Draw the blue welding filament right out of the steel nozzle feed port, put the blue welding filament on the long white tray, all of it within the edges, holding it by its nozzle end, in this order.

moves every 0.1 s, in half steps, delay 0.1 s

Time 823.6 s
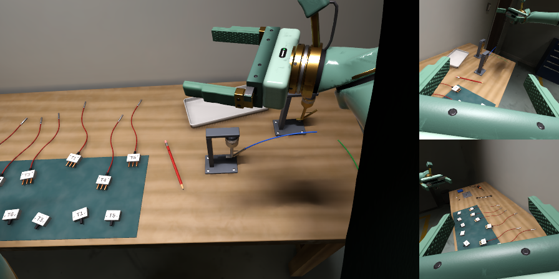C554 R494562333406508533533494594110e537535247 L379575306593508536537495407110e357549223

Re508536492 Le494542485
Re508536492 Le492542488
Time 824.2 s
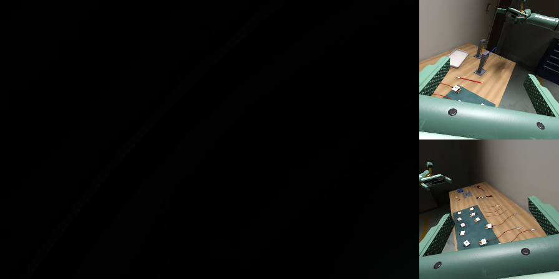C554 R494562333406508533533494594110e539546244 L379575306593508536536495407110e355562219

R499498498e508534498 Le490540493
Re508536498 Le488538493
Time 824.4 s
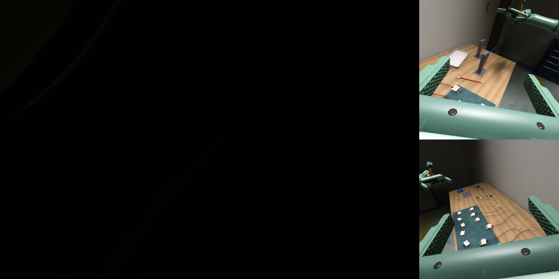C554 R494562333406508533533494594110e540550243 L379575306593508536536494407110e354566219

Re506536498 Le488540495
Re506536500 L498500499e491540496
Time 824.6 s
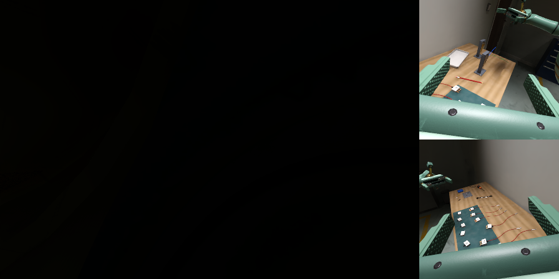C554 R494561333406508533533494594110e541554243 L379575306593508536536495407110e352570218

Re507536502 Le489540497
Re507536502 Le489540497
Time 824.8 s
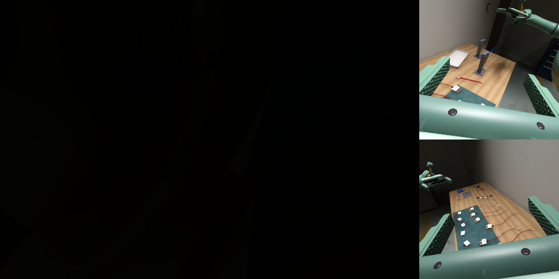C554 R494561333406508533533494594110e542557243 L378575305593508536536494407110e351575218

R499500498e507536502 Le487538499
Re507536504 Le488540501
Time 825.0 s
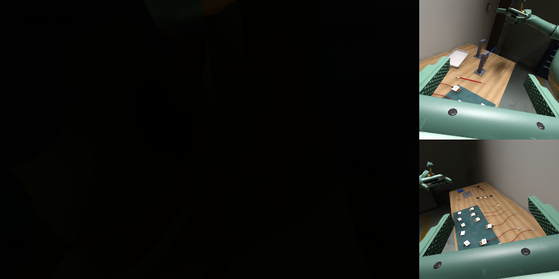C554 R494561333406508533533494594110e543561243 L379575305593508536536495407110e350579218

Re507536504 Le486540502
Re508536506 Le486538502
